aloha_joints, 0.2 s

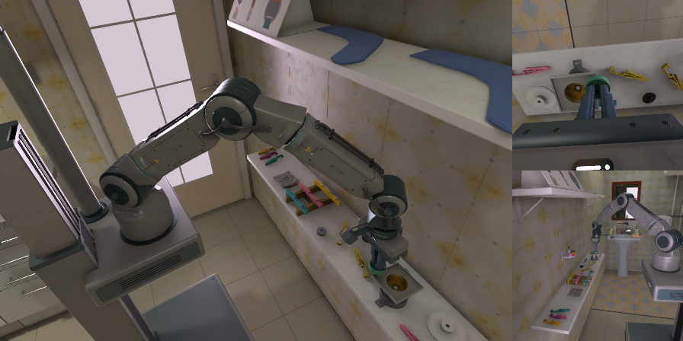R joints 46 51 2 77 2 48 -40, 516 -434 112, 7 0 -100, 11 99 1, 9. Torso joints 491. Base. Camera 73 -727 768, 35 73 -59, 86 -50 -10
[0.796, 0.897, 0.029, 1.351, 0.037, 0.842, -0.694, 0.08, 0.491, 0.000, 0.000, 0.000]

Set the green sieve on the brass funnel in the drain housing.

[0.815, 1.006, 0.027, 1.144, 0.034, 0.936, -0.712, 0.06, 0.491, 0.000, 0.000, 0.000]
